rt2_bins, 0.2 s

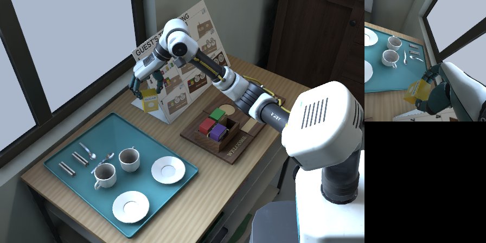R 543 -472 191, 0 -2 -100, 92 40 0, 45, tips 15 16 124, 24 76 125, 6 76 125, -10 42 56, -22 42 51. Base. Camera 311 469 1061, 9 -68 -72, -99 -12 -1

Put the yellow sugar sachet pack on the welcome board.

0 106 148 131 127 128 191 176 128 128 128 128 128 128 128 128 128 128 128 128 128 128 128 128 128 128
